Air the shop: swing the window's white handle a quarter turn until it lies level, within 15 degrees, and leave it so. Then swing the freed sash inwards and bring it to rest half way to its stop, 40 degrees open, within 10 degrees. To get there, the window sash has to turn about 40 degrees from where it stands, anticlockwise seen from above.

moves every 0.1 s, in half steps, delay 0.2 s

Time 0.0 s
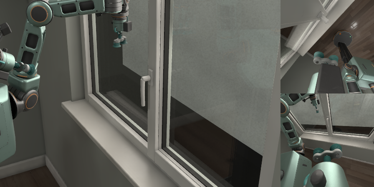C524 R417605527551551570582496443040e330611452 L480626644500600500449500414040e410587622

hold
R498500498 L500502500502500500500
R496500496 L498506500506502502500
R495500492 L498514498511504507500
R491500485 L498524496519506510500
R490500479 L499534492527508512500
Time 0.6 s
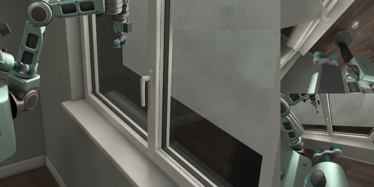C524 R416605527551551570582496443040e329611451 L479627644499600503448502415040e410587621

R486500475 L497542492531508512500
R482500471 L496546494533510513500
R480500468 L498550498535512511500e500504470
R478500468 L498556500535516509500
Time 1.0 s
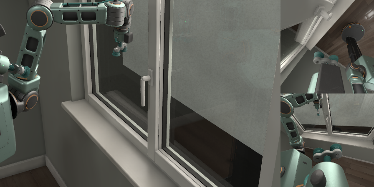C524 R414605522551551570582496443040e326612450 L479635642491597523443514419040e412588614

R479498466 L496558500532518504500
R477498462 L498564502530522498500
R475500462 L500568504527524492500
R475500462 L502570506521526486500
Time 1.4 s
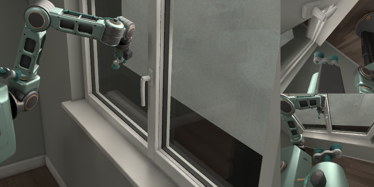C524 R409605515551551570582496443040e321615447 L479646642490588547433529432040e412588610

R477500462 L503570508514528481500e479490534
R477498462 L507568509508530477500e467490491
R477498462 L510566507502528474500e463492463
R477500462 L510560505496526472500e471496466
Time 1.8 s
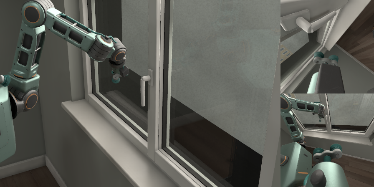C524 R404605507551551570582496443040e315618444 L479662644510580559425545451040e409586617

R479500462 L510556505492524471500e481498484
R482500471 L510550507488522471500e490498495
R484500477 L511546509486520471500e496498506
R485500481 L508536507486518473500e499498512
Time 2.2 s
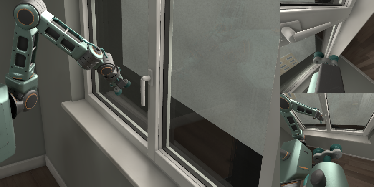C524 R399605498551550570582496443040e309622442 L482676645539576552429561464040e403586610

R487500481 L504526502488514477500e501498514
R491500483 L502514498491510483500e501498512
R495500488 L500508498495506490500e501500510
R496500494 L502504500
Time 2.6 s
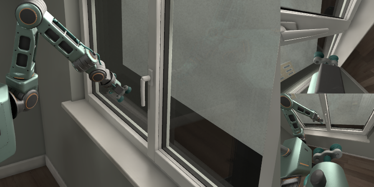C524 R396605494551551570582496443040e306623442 L483682645557572540436569466040e403585612

hold
L500502502500500498500
hold
L500500500500500500500
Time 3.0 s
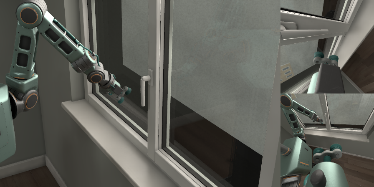C524 R396605493551551570582496443040e306623442 L483683645559571539437570466040e404585613

hold
hold
L506502502500502498500
L514504505e514504495
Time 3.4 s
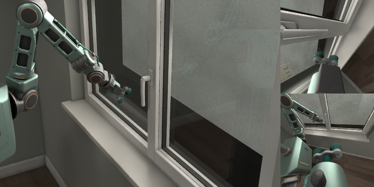C524 R396605493551551570582496443040e306623442 L483683645559571539438570466040e404585613

L531510510499506492500e531510486
L549514514497508486500e549518484
L558516506495510482500e558524476
L557516492495512482500e554526472
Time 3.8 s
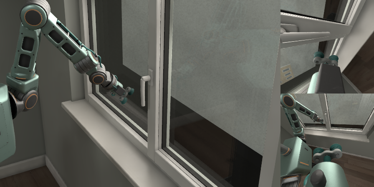C524 R396605493551551570582496443040e306623442 L489685647564568536441574467040e410587611

L548514478497510486500e544522473
L533512468499506492500e528518474
L525508460
L524504456
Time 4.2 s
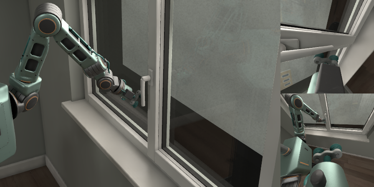C524 R396605493551551570582496443040e306623442 L500688644573562530446579469040e420592606

L528498446
L540492429
L551480412
R512508471 L560468404
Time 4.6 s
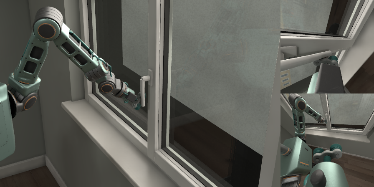C524 R395604496550551570583495444040e306623442 L501688641573562530447578467040e421594601

L559456410
L550444424
L541436435
L539428443
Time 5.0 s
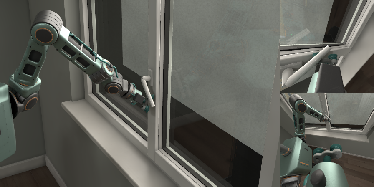C524 R396605495551551569582495443040e306623442 L510683628573562528448578466040e419595594

L536422455
L531422466
L524430480
L519436485
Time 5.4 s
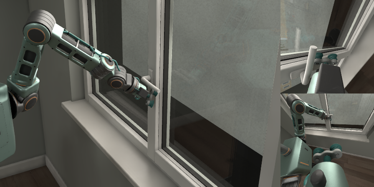C524 R396605494551551570582496443040e306623442 L513673622574561529447579468040e414594591

R499502492 L498500494500500500500
L498502496
hold
hold
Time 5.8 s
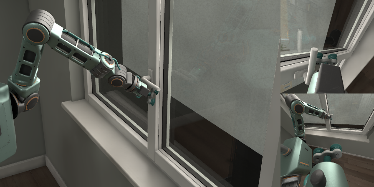C524 R396605493551551570582496443040e306623442 L513674621575560528448579468040e414594591

hold
L500494504
L498496502
hold
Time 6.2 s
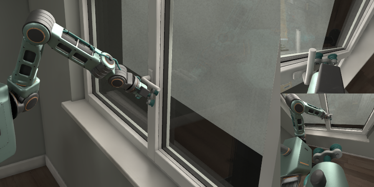C524 R396605493551551570582496443040e306623442 L513674621574561528447579468040e414594591

L498498502
L498500502
L498502500
L498506498
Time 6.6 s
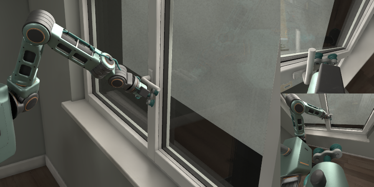C524 R396605493550551570582496443040e306623442 L513674621574561529447579468040e414594591

L500512498
L508512499502500502500
L516506499
L516492499502500500500
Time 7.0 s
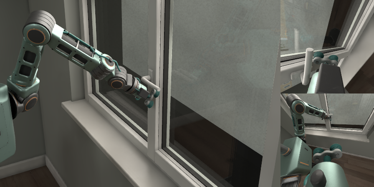C524 R396605493551551570582496443040e306623442 L514676621573562529447578468040e415595591

L508476501
L500466500
L496464498
L496470498
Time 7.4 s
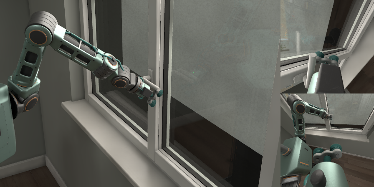C524 R396605493551551570582496443040e306623442 L516672621573561530447579469040e415594591

L496478498
L498486498
hold
hold
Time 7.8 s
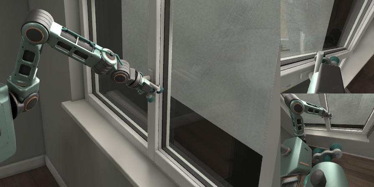C524 R397605493550551570582496443040e306623442 L516669621573562530446578469040e412593592

hold
L489492493500498500500
L481492488500496500500
L466492479500494500500
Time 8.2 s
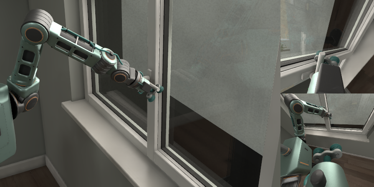C524 R397605493551551570582496443040e306623442 L515668620573561530447579469040e412593591

L450492468500492502500
L433494453498490502500e444496476
L422494442496486500500e438488495
L417494433496484500500e441482511
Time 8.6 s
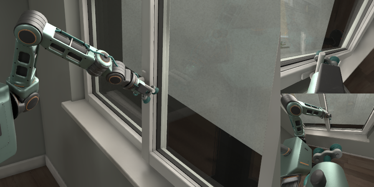C524 R397605493550551570582496443040e306623442 L507668615571562534448578465040e404593586

L417494431496484502500e450482518
L421494428496484504500e460484521
L426496426496484504500e474488522
L428496422494484502500e488490521
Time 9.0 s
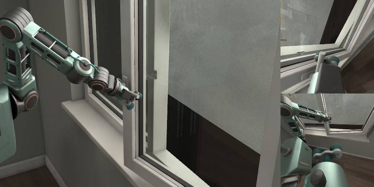C524 R396605493550551570582496443040e306623442 L491668600566564540452576457040e393590589

L430496420494484502500e501494518
L432496417494484504500e513498513
L434496415492484503500e526502504
L439496411492484503500e535506495
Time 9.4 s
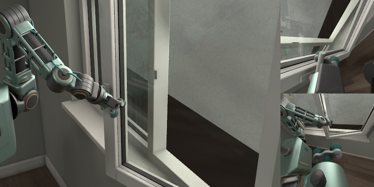C524 R397605493550551570582496443040e306623442 L477668584561566544457574448040e393589591

L443496411492484503500e541514483
L447496414492484503500e530518470
L452498418492484503500e509520457
L460500427492486501500
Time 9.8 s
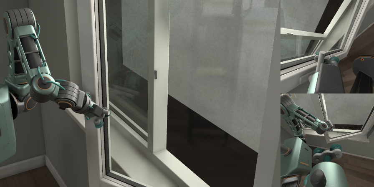C524 R396605493551551570582496443040e306623442 L467668568555569547462571440040e398590590

L467500437492488501500
L476500450494492502500
L483500463496494502500e504514476
L490500477496496502500e515510487
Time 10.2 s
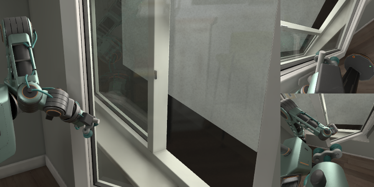C524 R396605492551551570582496443040e306623442 L459668551549572548468567433040e398595578

L493500489e514506497
L496500498e508504501
L498500500
hold
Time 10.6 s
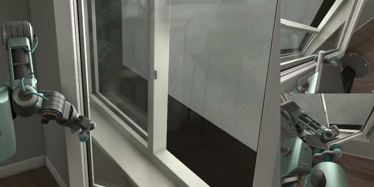C524 R396605493551551570582496443040e306623442 L457669548548573548469566431040e400597576

hold
L498508500
L496518500498500500500
L485530493492500503500
L471536482485500507500
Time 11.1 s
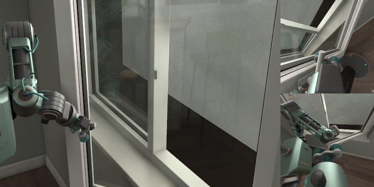C524 R396605493551551570582496443040e306623442 L457670548548573548469565431040e401597576

L454526470479500508500
L443508463477500508500
L439488461479500508500
L441474463483500507500
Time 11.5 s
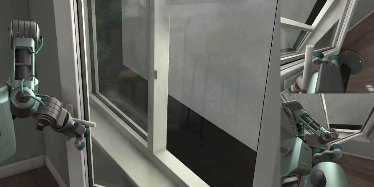C524 R396605493551551570582496443040e306623442 L451676544545579541466557425040e404597579

L448466468490500505500
L460466475494500504500
L473474484
L485484491
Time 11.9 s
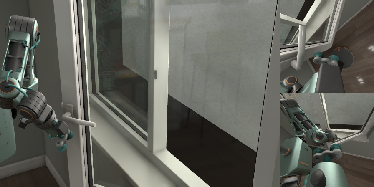C524 R396605493551551570582496443040e306623442 L438670535542586530464546419040e400594582

L494492496
hold
hold
hold
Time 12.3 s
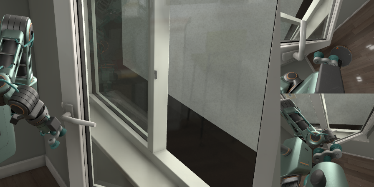C524 R396605493551551570582496443040e306623442 L435667533541586529464545419040e397594582

hold
hold
hold
hold
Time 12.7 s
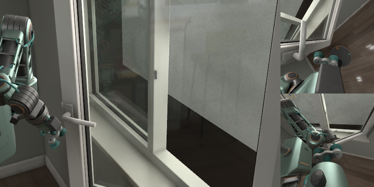C524 R396605493551551570582496443040e306623442 L435667533541586530464545419040e397594582

hold
hold
hold
hold
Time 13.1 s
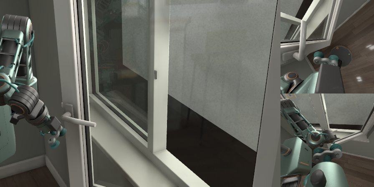C524 R396605493551551570582496443040e306623442 L435667533541586530464545419040e397594582

done
